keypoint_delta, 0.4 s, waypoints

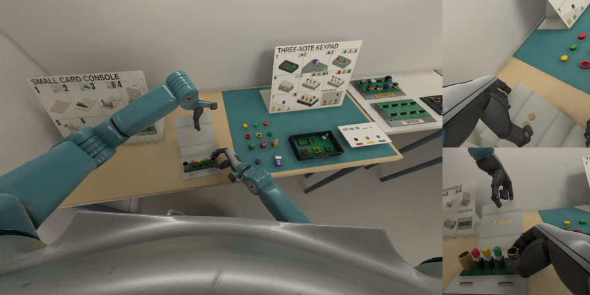R -33 571 272, -79 60 10, 6 -8 99, 16, tips 15 32 123, 21 64 125, 4 64 124. L -88 474 403, -1 98 -20, -3 -20 -98, 47, tips 15 -6 121, 14 -93 124, 6 -43 74. Base. Camera 601, 0 86 51, 100 0 0

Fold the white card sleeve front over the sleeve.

R500502500502499514500501486t498515495i500491497m500492497 L512475427504508513499497531t502507504i502498503m500500500 B500500500
